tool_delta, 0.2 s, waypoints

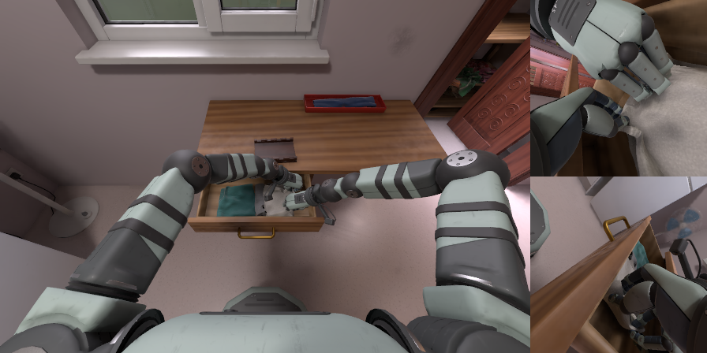R 103 693 331, 0 98 20, -100 0 0, 0, tips 12 36 102, 14 49 105, 3 48 105, -11 44 103. L 104 693 416, 0 98 22, -100 0 0, 0, tips 14 -37 102, 15 -50 105, 3 -47 104, -11 -44 102. Base. Head 0 55. Camera 1413, 0 82 57, 100 0 0

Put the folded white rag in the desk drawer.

R500499500t502502499i503495498m500499499r500504500 L500499500500500500500t499499500i502505499m501499501r500496500 B500500500 E501500
